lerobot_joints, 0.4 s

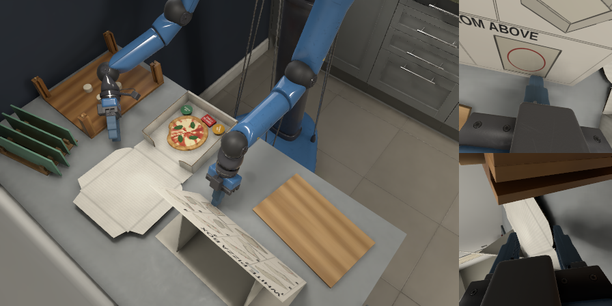R joints 15 28 47 65 -59 -5, 697 -196 57, 59 65 -48, -26 -40 -88, 56. L joints 0 20 72 -1 -68 0, 647 217 24, 40 1 -91, 0 -100 -1, 0. Torso joints 738. Base. Camera 1037 616 1109, -42 -37 -83, -65 76 -1
{"right_j1.pos": 14.6, "right_j2.pos": 28.4, "right_j3.pos": 46.8, "right_j4.pos": 65.2, "right_j5.pos": -59.3, "right_j6.pos": -4.9, "right_grip.pos": 60, "left_j1.pos": -0.1, "left_j2.pos": 19.9, "left_j3.pos": 72.3, "left_j4.pos": -0.7, "left_j5.pos": -68.4, "left_j6.pos": 0.1, "left_grip.pos": 0, "t1.pos": 737.9, "forward.pos": 0.0, "left.pos": 0.0, "turn_left.pos": 0.0}

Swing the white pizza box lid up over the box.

{"right_j1.pos": 14.6, "right_j2.pos": 28.6, "right_j3.pos": 46.6, "right_j4.pos": 65.3, "right_j5.pos": -59.3, "right_j6.pos": -5.0, "right_grip.pos": 60, "left_j1.pos": -5.6, "left_j2.pos": 10.9, "left_j3.pos": 91.6, "left_j4.pos": -3.1, "left_j5.pos": -78.9, "left_j6.pos": 5.9, "left_grip.pos": 34, "t1.pos": 737.9, "forward.pos": -0.1, "left.pos": -0.1, "turn_left.pos": 0.0}
